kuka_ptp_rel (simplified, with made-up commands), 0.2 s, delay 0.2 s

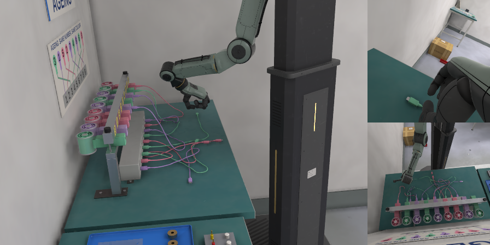R joints -37 8 71 -28 -107 158, 430 108 40, 23 -12 -97, -46 -89 0, 4, tips 22 40 128, 24 73 130, 8 52 89, -13 48 80. Torso joints 841. Base. Camera -1086 1090 713, 80 -47 -38, -53 -84 -7

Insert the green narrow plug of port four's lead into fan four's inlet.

PTP_REL {A1 0.05, A2 0.31, A3 -0.83, A4 0.05, A5 0.30, A6 0.45}
GRIP(3.6)
